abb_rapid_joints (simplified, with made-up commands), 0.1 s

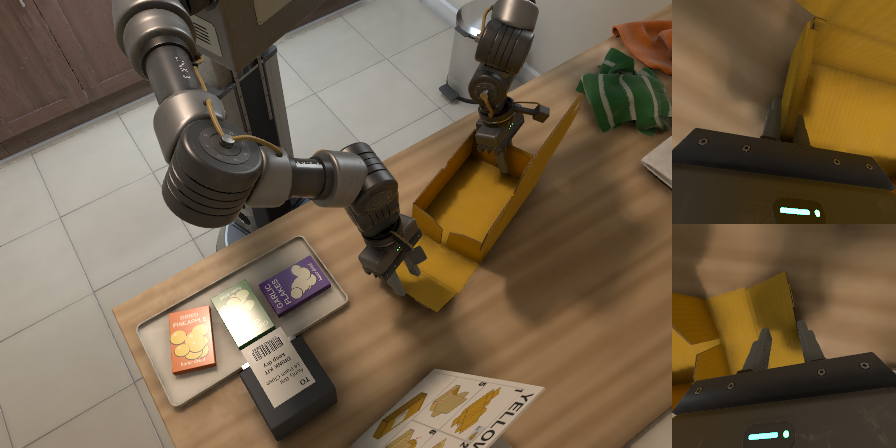R joints 93 34 -124 105 -47 -23 -24, 563 -246 911, 36 6 -93, 0 -100 -6, 37. L joints 87 14 -118 93 -58 -25 -11, 571 121 881, 36 1 -93, 2 -100 -1, 9. Torso joints 816. Base. Camera 789 -677 1825, -37 41 -83, 79 61 -5
T_ROB_R: MoveAbsJ [93.4,34.0,-123.9,104.8,-46.6,-23.4,-23.5], v10, fine, tool0;
T_ROB_R: g_MoveTo 37.0;
T_ROB_L: MoveAbsJ [86.5,13.5,-117.9,92.6,-57.7,-25.1,-11.4], v10, fine, tool0;
T_ROB_L: g_MoveTo 9.2;
Set_torso [816.5];
Set_base [0.0,0.0,0.0];

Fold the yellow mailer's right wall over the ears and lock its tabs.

T_ROB_R: MoveAbsJ [95.1,32.7,-121.8,106.2,-48.1,-21.4,-20.4], v200, fine, tool0;
T_ROB_R: g_MoveTo 35.8;
T_ROB_L: MoveAbsJ [85.7,13.5,-118.4,92.1,-56.7,-26.4,-11.6], v50, fine, tool0;
T_ROB_L: g_MoveTo 7.3;
Set_torso [815.6];
